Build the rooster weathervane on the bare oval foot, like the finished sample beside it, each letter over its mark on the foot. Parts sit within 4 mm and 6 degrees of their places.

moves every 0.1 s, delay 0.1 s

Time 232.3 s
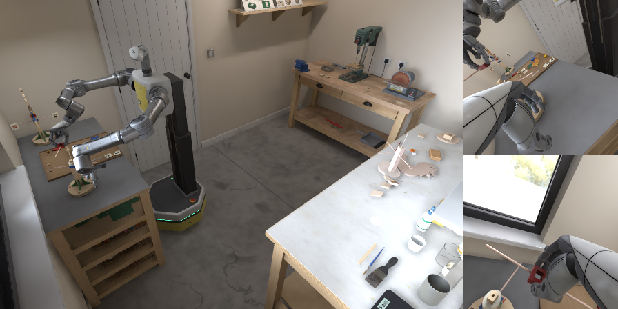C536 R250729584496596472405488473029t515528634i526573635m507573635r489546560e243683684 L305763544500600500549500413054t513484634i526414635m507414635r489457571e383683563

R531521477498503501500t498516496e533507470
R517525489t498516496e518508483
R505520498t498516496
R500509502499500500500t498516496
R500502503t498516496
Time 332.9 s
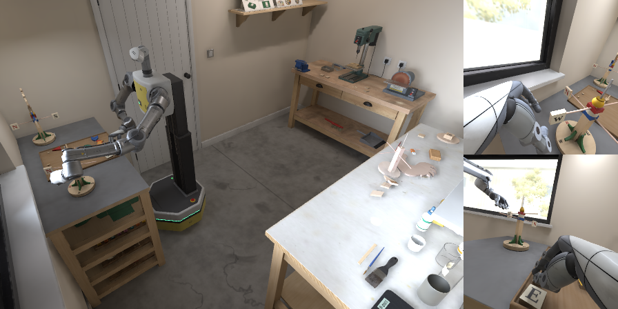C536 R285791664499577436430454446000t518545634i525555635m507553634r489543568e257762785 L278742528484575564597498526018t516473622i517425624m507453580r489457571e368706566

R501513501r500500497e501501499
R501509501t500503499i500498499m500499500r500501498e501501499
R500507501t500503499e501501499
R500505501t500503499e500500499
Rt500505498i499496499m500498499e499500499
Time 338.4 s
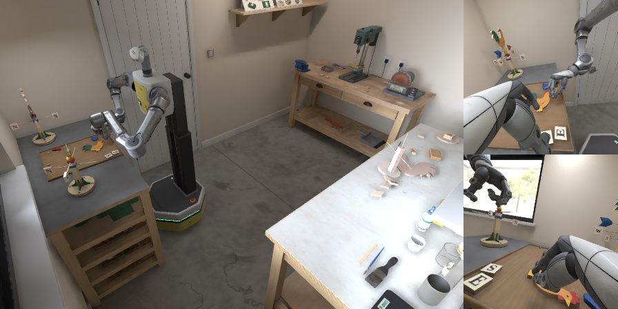C536 R258785694500577436430454446000t518545634i526555636m507553635r489545565e248725815 L283757656522594526579499439032t514483623i516416625m507453580r489457571e362723573

L502546522497519503500
L502548520498518503500
L502549519499516503500
L502548518499514503500
L503542516499511502500
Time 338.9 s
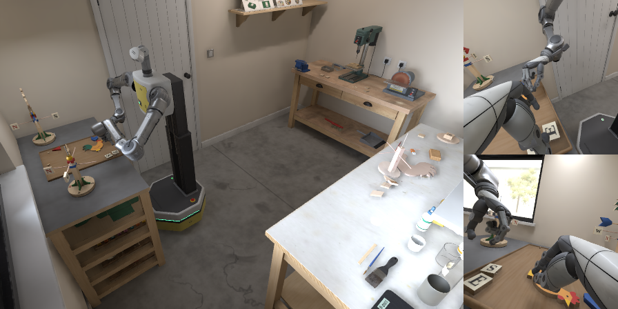C536 R258785694500577436430454446000t518545634i526555636m507553635r489545565e248725815 L284782666524596517558500418032t514483623i516416625m507453580r489457571e354736581

L502533513499507502500
L502519507500504502500
L502507502500501501500
hold
hold
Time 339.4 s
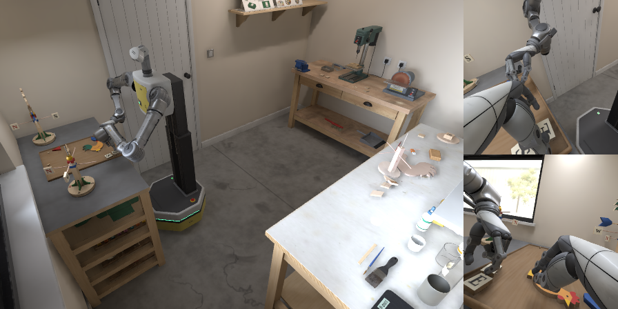C536 R258785694500577436430454446000t518545634i526555636m507553635r489545565e248725815 L284790668524596515553500416032t514483623i516416625m507453580r489457571e353740585

hold
hold
L501499499
R502499499
L501499499
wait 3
L503508500
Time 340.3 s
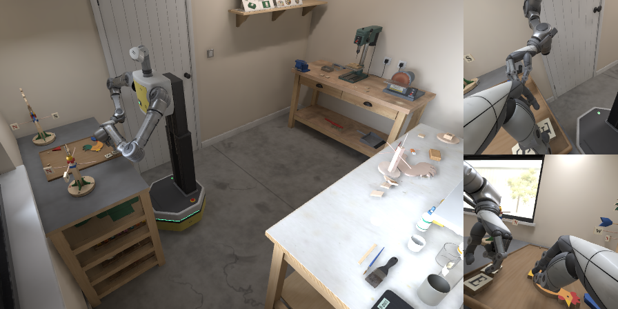C536 R258785694500577436430454446000t518545634i526555636m507553635r489545565e248726814 L284789668524596515554500416032t514483623i516416625m507453580r489457571e353740585

L504516500
L503519501
L502517500
L501513500
L501509500
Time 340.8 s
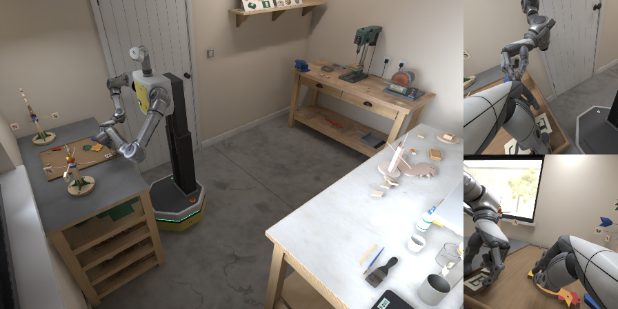C536 R258785694500577436430454446000t518545634i526555636m507553635r489545565e248726814 L284798668524596515554500416032t514483623i516416625m507453580r489457571e355744587

L501506500
L502504500
hold
hold
Lt500498499i500502499
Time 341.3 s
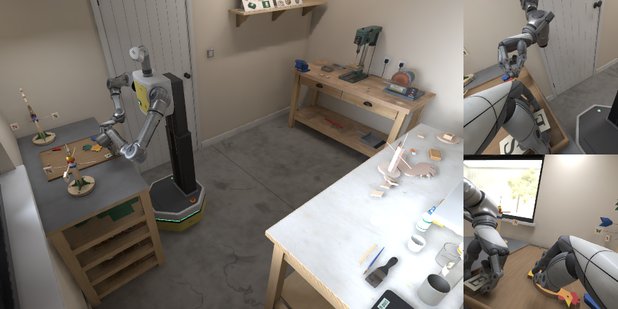C536 R258785694500577436430454446000t518545634i526555636m507553635r489545565e248726814 L284800668524596515554500416030t514481623i516417624m507453580r489457571e355745588

Lt500497499i500503499
Lt500493499i501507499m500500498r500500498
L501500499t500500501i500501500m500499500r499500500
L501501499t500501500i500499500m500500501r500500501
Lm500500501r500500501
hold
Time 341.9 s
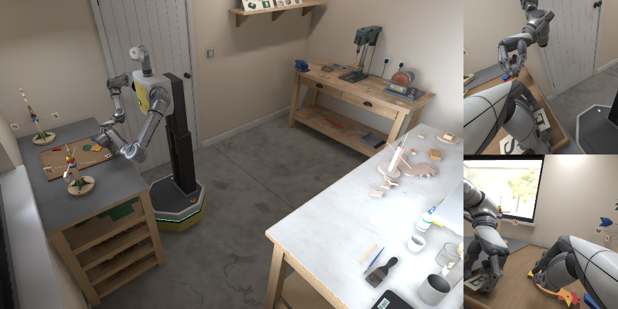C536 R258785694500577436430454446000t518545634i526555636m507553635r489545565e248726814 L284800668524596515554500416028t515480622i516419624m506453580r489457571e355745588

Li500502500
Lt501496500i501505500
Lt501495500i501505500
Lt500499500i500502500
Lt500497499i500504498m500500499r500500499
Lt500492498i501509497m500500496r500500497
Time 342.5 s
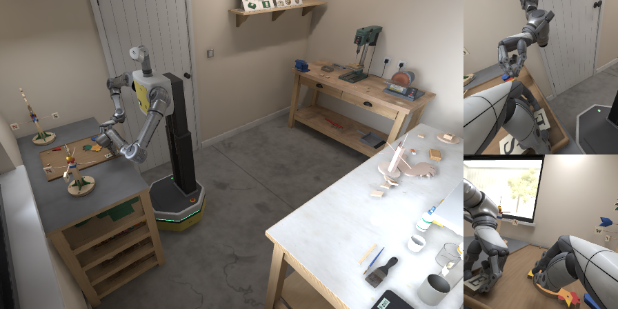C536 R258785694500577436430454446000t518545634i526555636m507553635r489545565e248726814 L284800668524596515554500416025t515479622i517422623m507453580r489457571e355745588

Lt501488497i502512496r500500497
L501496500t501488498m500500497r500500497
L501493500t501488498i502512497m500500497r500500497
L501487500t501488498m500500497r500500497
L502482500t501488498m500500497r500500497
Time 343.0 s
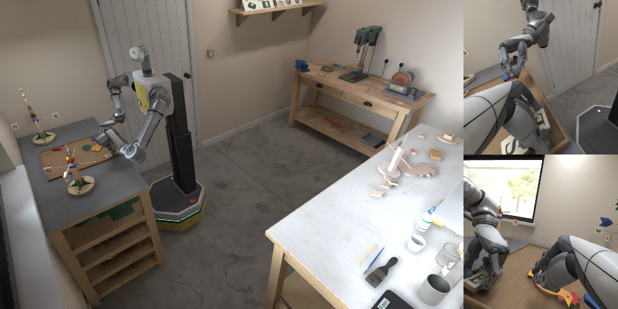C536 R258785694500577436430454446000t518545634i526555636m507553635r489545565e248726814 L284798668524596515554500416023t515478622i517423623m507453574r489457566e355744587

L502476500t501488498m500500497r500499497
L501475500t501488498m500500497r500499497
L501484500t501488498m500500497r500499497
L501494500t501488498m500500497r500499498
Lt501488498m500499498r500499498
